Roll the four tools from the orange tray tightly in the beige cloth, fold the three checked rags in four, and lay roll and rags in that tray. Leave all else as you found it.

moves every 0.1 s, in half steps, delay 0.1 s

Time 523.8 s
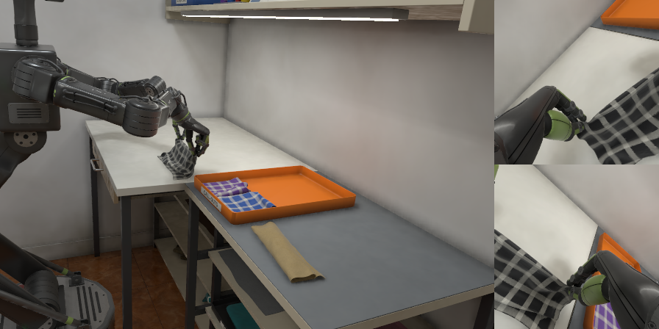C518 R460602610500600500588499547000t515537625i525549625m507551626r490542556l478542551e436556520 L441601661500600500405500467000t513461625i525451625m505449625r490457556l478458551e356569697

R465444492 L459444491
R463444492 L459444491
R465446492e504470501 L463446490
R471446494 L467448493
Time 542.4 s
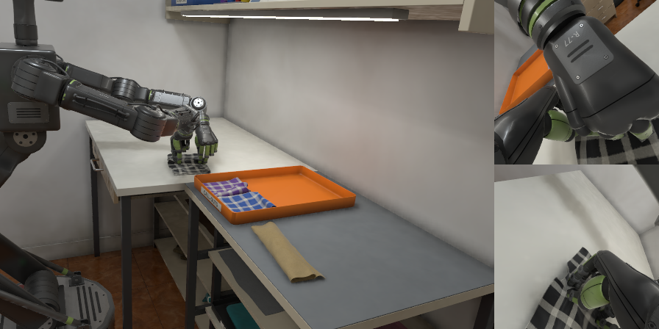C518 R440622639503600503457498590003t515532625i524549625m507551626r490540566l479539559e434566544 L466622641501600498457502590000t516465626i524451625m507449627r490460566l478461559e385564663

Rt502523493i497494497m498491494r500500497 Lt502475491i496510496m498512494r500500497
Rt502524491i497492496m498490494l501500497 Lt502474490i496511495m498513493l501500497
Rm499491495r500500497 Lm499512494r500500497
Rr500500497l501501497 Lr500500497l501500498
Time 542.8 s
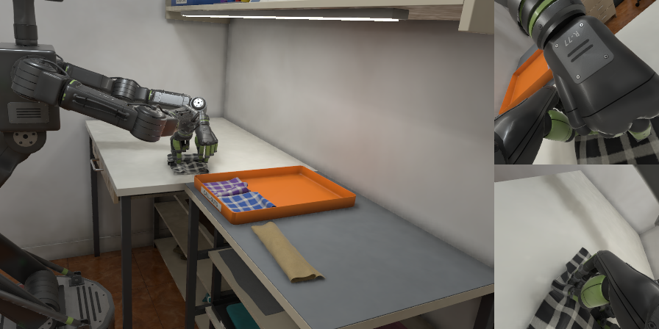C518 R440622639503600503457498590000t514537624i523550625m505550625r490540563l479539557e434566544 L466622641501600499457502590000t515464626i523451625m507451626r490460563l479461557e385564663

Rt503520492 Ll501499498
Rr500500497l500500498 Lr500500497l500499498
Rl500500498 Ll500500498
R498502500r500501497l500500498 L498500502r500499497l500500498
R498498500l500501498 L498496502l500499498
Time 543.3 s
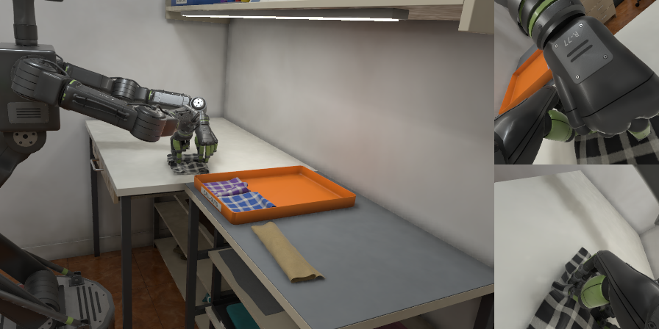C518 R440622639503600503457498590000t515537624i523550625m506549625r490540559l479540553e434566544 L466622641500600499457502590000t515464625i522451625m504451626r490460559l479460554e385564663

R498492498 L495490503r500499498l500499498
R497484495r499501499l500501499 L495480505r500499498
R497476493l500501499 L492474507l500499499
R495472493 L491470504r500499499
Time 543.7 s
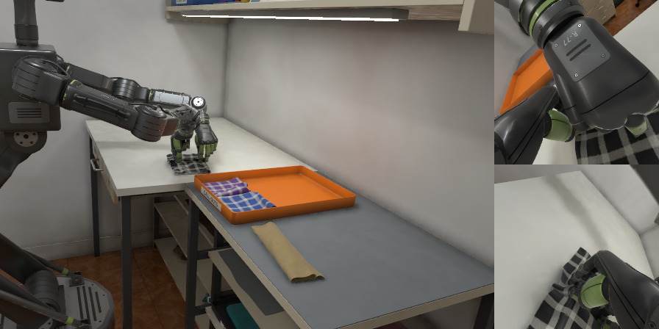C518 R440620638502600503457499590000t515538624i523550625m506549625r490541557l479541552e435565543 L466620642500600498457502590000t515464625i522450625m504452626r490459557l478459552e384563666

R496472491r500501499 L489470506r499498499
R496472489 L489470506
R496476491r500501499 L490476508
R495482493r500501499 L493482505
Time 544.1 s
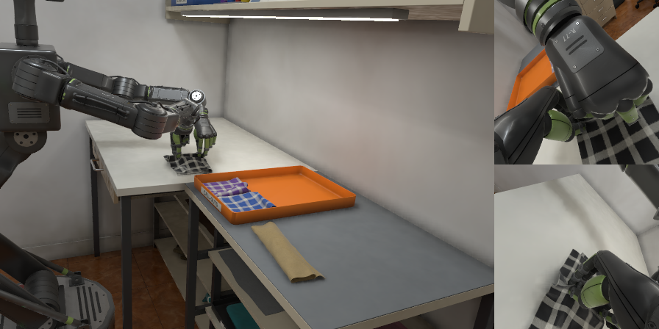C518 R440615636503600503457499590000t515538624i523550625m506549625r490542556l478542551e436562541 L464614643501600498457502590000t515463625i522450625m504452626r490457556l478458551e382563670

R497488495 L493488503
hold
hold
hold
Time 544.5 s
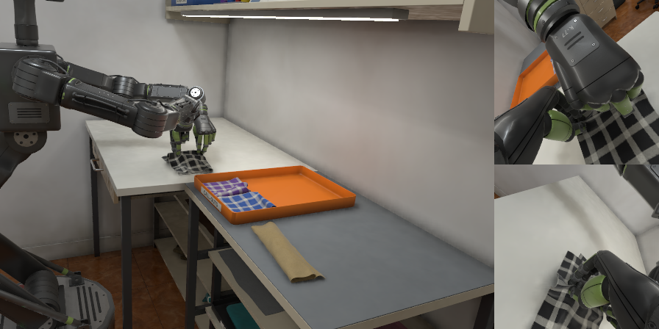C518 R440613636503600503457499590000t515538624i523550625m506549625r490543556l478542551e436562540 L464612644501600498457502590000t515463625i522450625m504452626r490457556l478458551e382563671

hold
hold
hold
R496498499
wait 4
Rt502519493i499492497
Rt501510496i500500499m500501498r500499502l500499501
Rt500492500i501516502m501515501r500498507l501499503
Rt500479501i501528502m501527501r500498506l500499505
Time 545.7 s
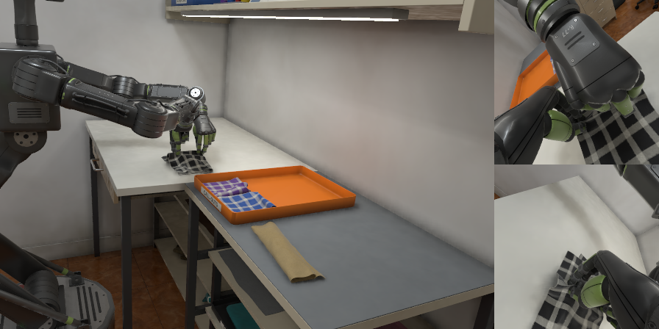C518 R440613635503600503457499590000t515539623i523551625m506551624r490542557l478541552e436562540 L464612644501600498457502590000t515463625i522450625m504452626r490457556l478458551e382563671

Rt500475501i500521500l500499504
Rt500483501i500514499m500516500r500500502
Rt500494500m500505500r500500502l500500502
Rr500500502
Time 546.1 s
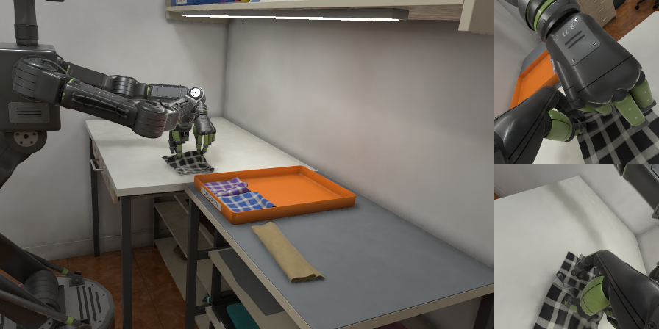C518 R440613635503600503457499590043t515517624i524574626m507576626r490541562l478540556e436562540 L464612644501600498457502590000t515463625i522450625m504452626r490457556l478458551e382563671

Rr500500502
Rr500500502l500500502
hold
R498500500
Rr500500501l501499501
hold
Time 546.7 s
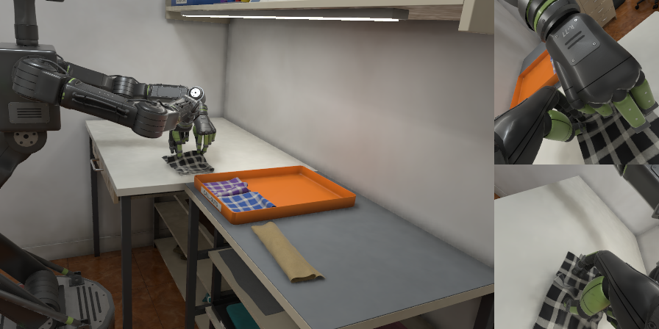C518 R440613635503600503457499590046t515516624i524577626m507577626r490541565l478540559e436562540 L464612644501600498457502590000t515463625i522450625m504452626r490457556l478458551e382563671

hold
hold
R498498502
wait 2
R500500500
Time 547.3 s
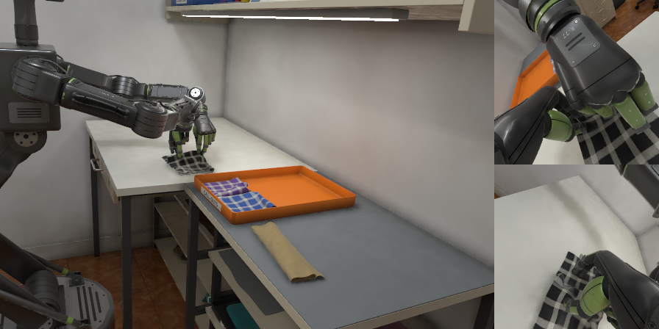C518 R440613636503600503457499590046t515516624i524577626m507577626r490540566l479539560e436562540 L464612644501600498457502590000t515463625i522450625m504452626r490457556l478458551e382563671

R500502500
R502506502
R502508502
R503510503
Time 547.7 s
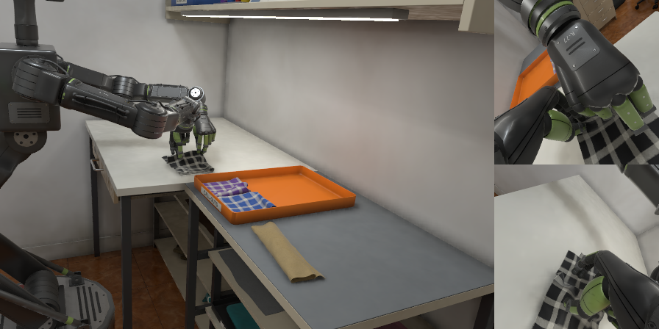C518 R440615636503600503457499590046t515516624i524577626m507577626r490540566l479539560e436563541 L464612644501600498457502590000t515463625i522450625m504452626r490457556l478458551e382563671

R503510503
R502512502
R500514500
R498514500
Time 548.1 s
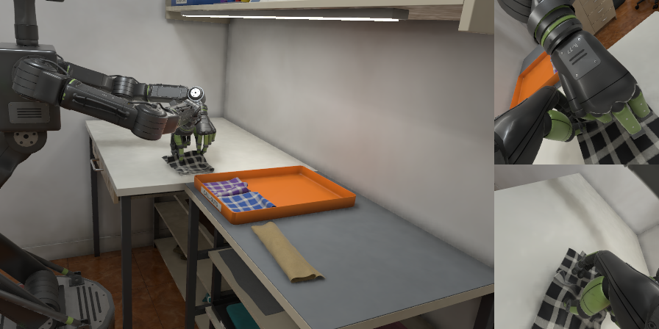C518 R441617637502600503457499590046t515516624i524577626m507577626r490540566l479539560e435564542 L464612644501600498457502590000t515463625i522450625m504452626r490457556l478458551e382563671

R498514500
R498510500
R498506500
R498502500
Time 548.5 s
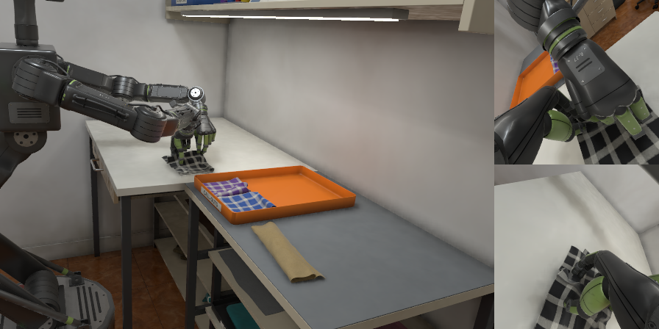C518 R441621637502600503457499590046t515516624i524577626m507577626r490540566l479539560e435566542 L464612644501600498457502590000t515463625i522450625m504452626r490457556l478458551e382563671

hold
hold
R498498500t500505500i500495500m500494500
R498500500
Rt500505500i500495500m500494500
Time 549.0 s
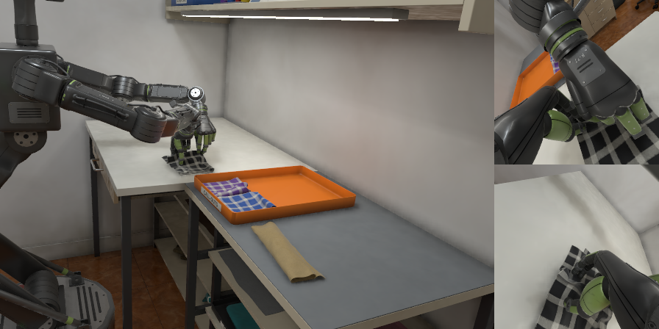C518 R441621637503600503457499590041t515518624i524575626m507574626r490540566l479539560e435566542 L464612644501600498457502590000t515463625i522450625m504452626r490457556l478458551e382563671

Rt500504500i500494500m500494500
Rt500504500i500494500m500494500
Rt500504500i500494500m500494500
Rt500504500i500494500m500494500
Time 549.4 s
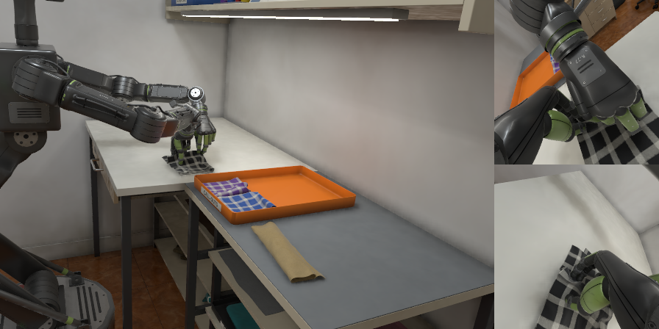C518 R441621637503600503457499590027t515524624i524567626m507566626r490540566l479539560e435566542 L464612644501600498457502590000t515463625i522450625m504452626r490457556l478458551e382563671

Rt500504500i500494500m500494500
Rt500505500i500494500m500494500
Rt500505500i500494500m500494500
Rt500505500i500494500m500494500
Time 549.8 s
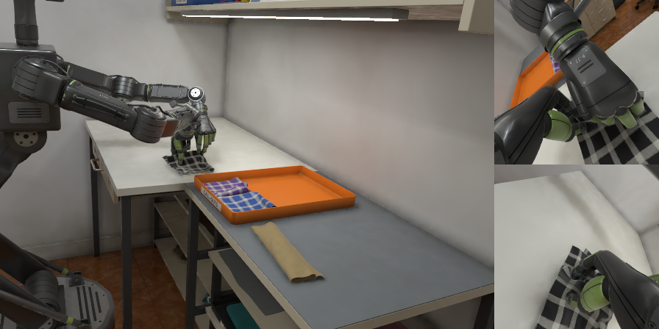C518 R441621637503600503457499590017t515528625i524561626m507560626r490540566l479539560e435566542 L464612644501600498457502590000t515463625i522450625m504452626r490457556l478458551e382563671

Rt500505500i500494500m500494500
Rt500505500i500494500m500493500
Rt500506499i500493499m500493499
Rt500506500i499493499m500493499
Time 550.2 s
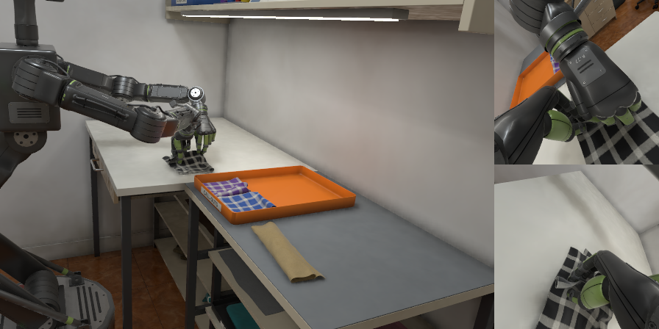C518 R441621637503600503457499590004t516534625i524553626m507552626r490540566l479539560e435566542 L464612644501600498457502590000t515463625i522450625m504452626r490457556l478458551e382563671

Rt500506500i499494499
Rt500505499
Rt500512497i498494498m499493497r500500499l500500499
Rt501520493i497491496m498490494r500500497l500500497
Rt502526490i496488495m498487493l501500497
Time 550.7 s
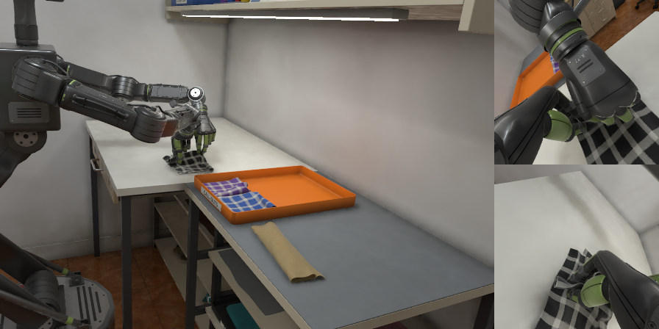C518 R441621637503600503457499590001t515533626i524550626m507550627r490540566l479539559e435566542 L464612644501600498457502590000t515463625i522450625m504452626r490457556l478458551e382563671

Rr500500497
Rr500500497l501501498
Rl501500498
Rr500500497l500500498
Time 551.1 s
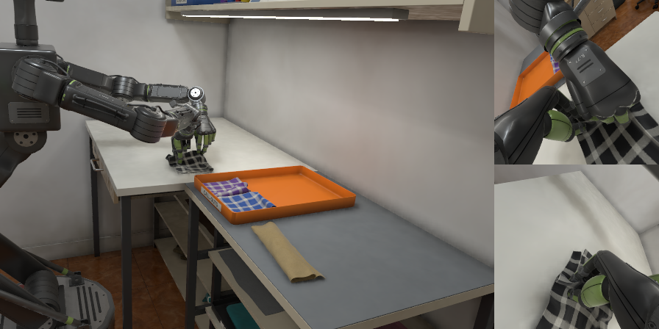C518 R441621636503600503457499590000t514534625i523550626m503548626r490540562l479539556e435566542 L464612644501600498457502590000t515463625i522450625m504452626r490457556l478458551e382563671

Rr500500497l500500498
Rl500500498
R498494500r500501497l500501498 L496494499
R498486500l500501498 L496488499
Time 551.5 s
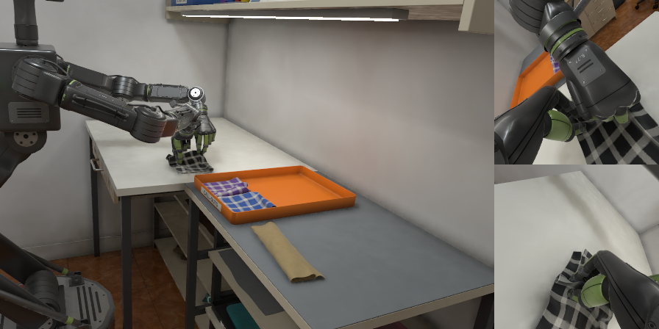C518 R441621636503600503457499590000t514534625i523550626m503548626r490540559l479540553e435566542 L464612643501600498457502590000t515463625i522450625m504452626r490457556l478458551e382563671

R496476499 L496480501
R494470499r499501499l500501499e506482499 L494474499
R494466499 L492472498
R496466499l500501499 L494472499
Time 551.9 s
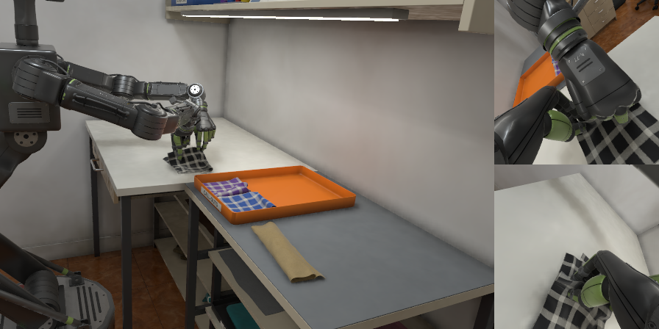C518 R441616636503600503457499590000t514534625i523550626m503548626r490542557l478541551e436563541 L463607643501600498457502590000t515463625i522450625m504452626r490457556l478458551e381561673

R496472499r500501499 L496478499
R496482499 L496484499
Rr500501499 L496490499
hold
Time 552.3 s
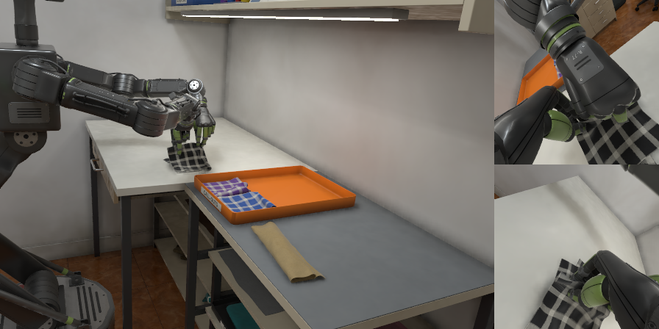C518 R441612636503600503457499590000t514534625i523550626m503548626r490542556l478542551e436561541 L463604643501600498457502590000t515463625i522450625m504452626r490457556l478458551e381560674

hold
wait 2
R496492499 L496494499e502490500
R496486499 L496490499
R496480499 L496484499
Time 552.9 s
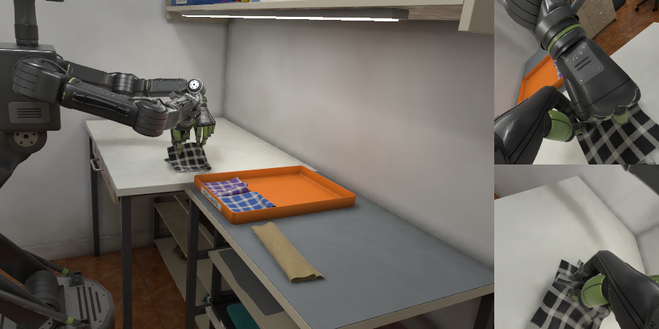C518 R440611636503600503457499590000t514534625i523550626m503548626r490543556l478542551e436560541 L463603643501600498457502590000t515463625i522450625m504452626r490457556l478458551e381559675

R496478499500502500500 L494482499
R496474499 L496478499
R496474499 L496478501
R496478499 L496482499
